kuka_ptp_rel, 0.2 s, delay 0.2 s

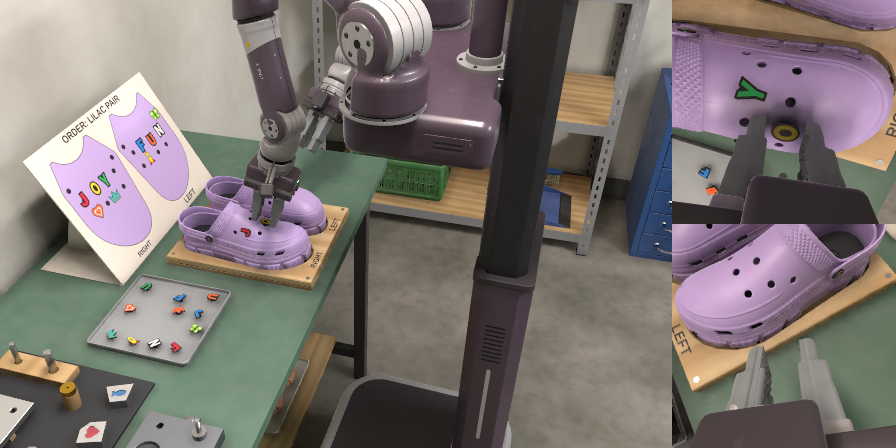R joints 34 44 71 70 -95 -44 -13, 329 -183 141, 28 65 -70, 94 -33 7, 24. L joints -27 52 43 102 10 -30 -71, 322 76 119, 23 -2 -97, -97 -2 -23, 28. Torso joints 933. Base. Camera -174 1099 903, 26 -77 -58, -95 -31 -1

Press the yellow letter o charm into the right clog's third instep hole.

L: PTP_REL {A1 0.08, A2 0.46, A3 -0.08, A4 -0.45, A5 -0.02, A6 0.08, A7 -0.07}
L: GRIP(6.6)
